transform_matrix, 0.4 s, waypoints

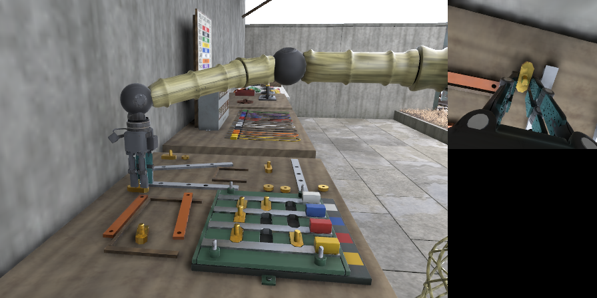R 1024 -259 38, 0 0 -100, -32 -95 0, 24. Base. Camera 907 664 373, -13 -96 -26, -99 13 1
matrix: 0.949 -0.316 -0.001 1.024 -0.316 -0.949 0.001 -0.259 -0.001 -0.001 -1.000 0.038; gripper: 0.024
base: 0.000 0.000 0.000

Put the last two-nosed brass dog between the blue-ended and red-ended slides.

matrix: 0.951 -0.309 0.002 1.024 -0.309 -0.951 0.004 -0.259 0.001 -0.004 -1.000 0.034
